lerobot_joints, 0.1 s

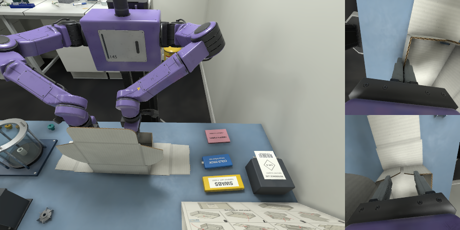R joints 101 28 70 92 -54 -89 -1, 519 -86 87, 0 0 -100, -100 3 0, 60. L joints 112 23 54 105 -56 -70 -1, 451 67 52, 0 0 -100, 100 -3 0, 7. Torso joints 700. Base. Camera 883 211 655, -68 2 -73, 1 100 2
{"right_j1.pos": 100.8, "right_j2.pos": 27.6, "right_j3.pos": 70.1, "right_j4.pos": 91.6, "right_j5.pos": -54.4, "right_j6.pos": -89.3, "right_j7.pos": -0.7, "right_grip.pos": 64, "left_j1.pos": 111.8, "left_j2.pos": 22.8, "left_j3.pos": 53.9, "left_j4.pos": 105.1, "left_j5.pos": -56.0, "left_j6.pos": -70.1, "left_j7.pos": -0.7, "left_grip.pos": 7, "t1.pos": 700.4, "forward.pos": 0.0, "left.pos": 0.0, "turn_left.pos": 0.0}

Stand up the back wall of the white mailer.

{"right_j1.pos": 100.3, "right_j2.pos": 27.5, "right_j3.pos": 69.8, "right_j4.pos": 91.5, "right_j5.pos": -54.6, "right_j6.pos": -89.0, "right_j7.pos": -0.9, "right_grip.pos": 64, "left_j1.pos": 111.7, "left_j2.pos": 22.6, "left_j3.pos": 53.7, "left_j4.pos": 104.8, "left_j5.pos": -56.0, "left_j6.pos": -69.8, "left_j7.pos": 0.1, "left_grip.pos": 0, "t1.pos": 699.7, "forward.pos": 0.0, "left.pos": 0.0, "turn_left.pos": 0.0}
